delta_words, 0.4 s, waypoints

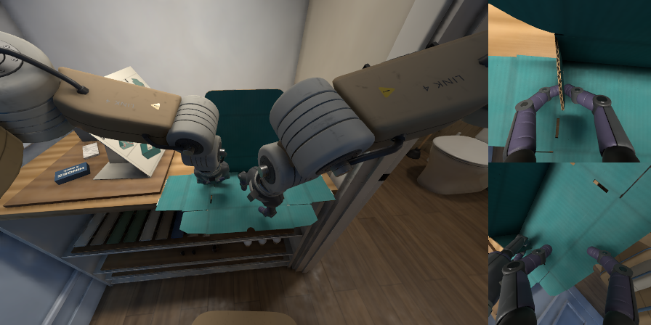R 24 355 271, -16 89 43, 62 43 -66, 56, tips 0 -37 146, 0 36 147. L -91 398 375, -4 88 48, 98 -6 18, 0, tips 0 -3 142, 0 -17 142. Base. Head 1 40. Camera 413, 0 65 76, 100 0 0

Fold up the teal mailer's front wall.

R left 18 down 16 near 38 tipnear 9 cw 27 tipleft 19 open 1t500500500 L left 1 down 15 near 1 tipnear 1t500493497i500512498 B500499500 E499500
